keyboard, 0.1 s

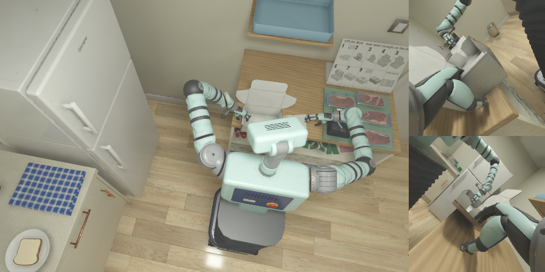R 588 1298 715, -43 90 8, -88 -44 16, 59, tips 13 3 104, 18 75 105, 4 75 105. L 203 1346 766, 9 100 -1, -99 9 12, 36, tips 13 -25 103, 18 -73 105, 4 -72 105. Base. Camera 2250, -1 90 44, 100 1 0

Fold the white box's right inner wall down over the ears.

R> x1 L> d2 r1 z16 index 0 2 0 middle 0 1 0
